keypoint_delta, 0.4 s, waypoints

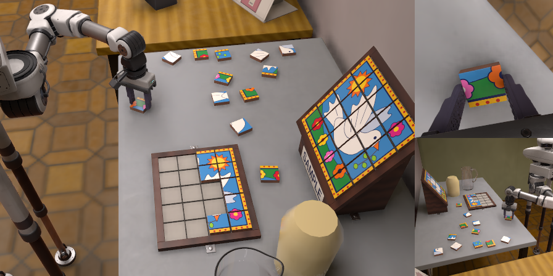R -224 941 1042, 0 100 0, -91 0 43, 50. Base. Camera 960, 0 73 68, 100 1 0

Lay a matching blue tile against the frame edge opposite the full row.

R501480498496500502503500497
